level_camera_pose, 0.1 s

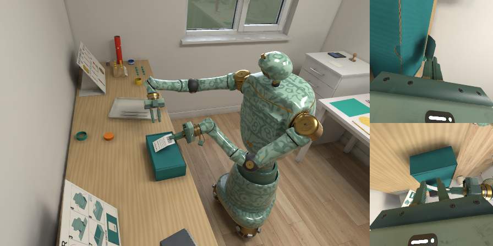R -110 829 1053, 19 76 -62, 95 1 30, 25. L -16 841 923, -93 22 -28, -21 -98 -7, 0. Base. Camera 972, 4 62 78, 100 -6 0
R473707513519576438595501530025 L496710481407522472479402493000 B500500500

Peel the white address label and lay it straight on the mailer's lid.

L496713481408526472475404491000
